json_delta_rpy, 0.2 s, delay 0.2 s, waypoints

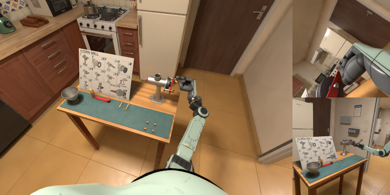R 763 209 178, 8 98 15, 99 -10 13, 0, tips 27 53 97, 23 58 149, 8 53 89, -14 49 80. Base. Head 31 49. Camera 96 40 739, 56 34 -75, 52 -85 0

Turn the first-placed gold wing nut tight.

{"arm": {"position": {"x": 9.2, "y": 2.9, "z": -11.1}, "rotation": {"roll": -2.6, "pitch": 10.7, "yaw": 0.0}, "thumb": {"thumb_x": 0.0, "thumb_y": -0.4, "thumb_z": -0.4}, "index": {"index_x": -0.7, "index_y": 3.2, "index_z": 1.5}, "middle": {"middle_x": 0.0, "middle_y": 0.0, "middle_z": -0.1}, "ring": {"ring_x": 0.0, "ring_y": 0.0, "ring_z": -0.1}}, "head": {"pan": -0.1, "tilt": 0.0}}
